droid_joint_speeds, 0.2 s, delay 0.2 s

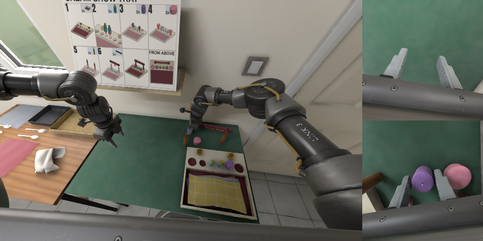R joints 87 2 -118 64 -52 13 73, 601 -29 823, 2 20 -98, 99 -11 0, 43. L joints 108 48 -117 126 -72 2 69, 425 322 952, 0 0 -100, 99 -10 0, 55. Torso joints 750. Base. Head 3 49. Camera 128 4 1444, 66 3 -75, 5 -100 0

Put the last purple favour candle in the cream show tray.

[0.05, 0.03, 0.03, 0.06, -0.03, 0.00, 0.02, 1.00, 0.00, 0.00, 0.00, 0.00, 0.00, 0.00, 0.00, 0.50, 0.000, 0.000, 0.000, 0.00, 0.00, 0.00]
